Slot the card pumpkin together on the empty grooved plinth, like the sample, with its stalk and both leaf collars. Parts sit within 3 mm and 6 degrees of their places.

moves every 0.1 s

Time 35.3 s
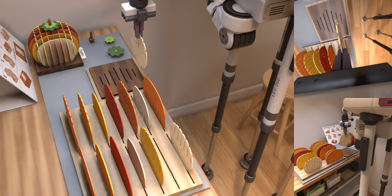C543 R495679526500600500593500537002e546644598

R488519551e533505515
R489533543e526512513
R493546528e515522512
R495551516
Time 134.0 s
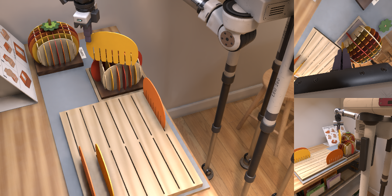C543 R450682522500600499518501598002e518647578

R498484524501478500500
R497483524501479500500
R498485525500479500500
R498487525500479500500
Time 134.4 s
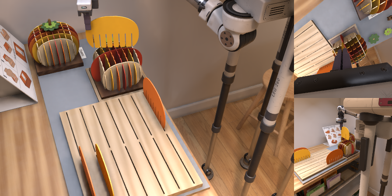C543 R449676530500600500492500600002e520646580

R498494524500479499500
R498502523500480499500
R498513517500485500500
R499520510500491500500e506506508
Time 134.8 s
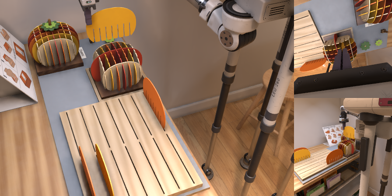C543 R448678540500600500465500594002e522648583

R500516503501496500500e505502505
R500508501e503499502
R500501500
hold
hold
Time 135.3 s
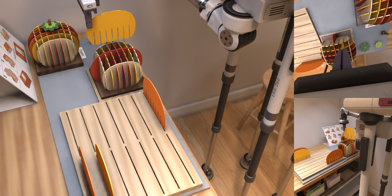C543 R448681540500600500463500593002e523648584

R500505500
R500510501
R500516501
R500519500
